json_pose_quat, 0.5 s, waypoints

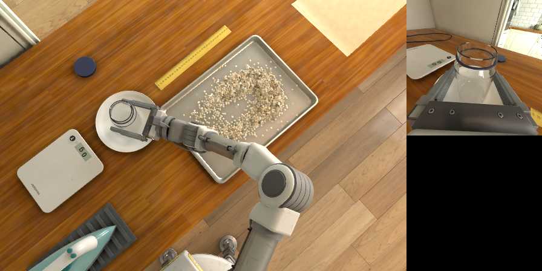R 181 590 69, -51 82 -24, 85 53 0, 80. Camera 192 212 1062, 14 17 -98, 77 -64 0
{"arm": {"position": [0.181, 0.590, 0.069], "rotation": [0.537, -0.382, -0.690, -0.300], "gripper": 0.080}}

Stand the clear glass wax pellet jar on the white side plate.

{"arm": {"position": [0.208, 0.544, 0.093]}}
